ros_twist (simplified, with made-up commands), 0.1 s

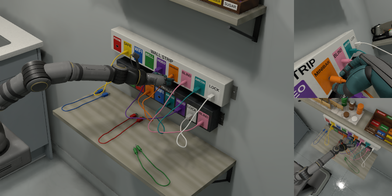R 698 -311 276, 92 12 -36, 12 -99 -1, 13, tips 13 21 105, 12 57 106, 6 37 62. Base. Camera -403 -1266 1139, 60 58 -55, 71 -70 3

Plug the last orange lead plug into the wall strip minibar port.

twist: {linear: {x: -0.006, y: -0.003, z: -0.001}, angular: {x: -0.03, y: 0.02, z: 0.00}}
gripper: {position: 0.013}
thumb: {thumb_x: 0.000, thumb_y: 0.000, thumb_z: 0.000}
index: {index_x: 0.000, index_y: 0.000, index_z: 0.000}
middle: {middle_x: 0.000, middle_y: 0.000, middle_z: 0.000}
cmd_vel: {linear: {x: 0.000, y: 0.000}, angular: {z: 0.00}}
